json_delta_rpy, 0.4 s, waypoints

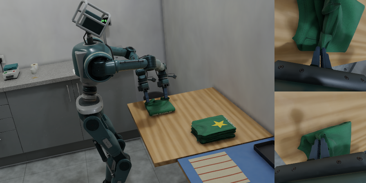R 485 -43 53, -5 -41 -91, 3 -91 41, 5. L 350 -49 53, 5 -40 -91, -2 -92 40, 5. Base. Camera -45 -1960 970, 16 91 -39, 97 -22 -11

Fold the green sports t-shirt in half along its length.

{"right": {"position": {"x": -0.5, "y": 6.9, "z": -14.8}, "rotation": {"roll": -5.0, "pitch": -0.4, "yaw": 0.4}, "grip": 0.06}, "left": {"position": {"x": -0.2, "y": 6.6, "z": -15.3}, "rotation": {"roll": -4.7, "pitch": -0.1, "yaw": -0.5}, "grip": 0.00}, "base": {"forward": 0.0, "left": 0.6, "turn_left": 0.0}}
